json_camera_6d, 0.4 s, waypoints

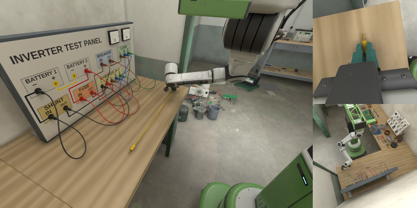R 133 -116 1048, 20 38 90, 91 26 -31, 10. Base. Camera 518, 5 -82 -57
{"arm": {"position": [0.133, -0.116, 1.048], "rotation": [0.353, -0.889, 0.293, 0.914, 0.261, -0.309], "gripper": 0.010}, "base": [0.000, 0.000, 0.000]}

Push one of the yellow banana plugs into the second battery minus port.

{"arm": {"position": [0.051, -0.154, 0.940], "rotation": [0.119, -0.934, 0.338, 0.992, 0.101, -0.069], "gripper": 0.000}, "base": [0.000, 0.000, 0.000]}
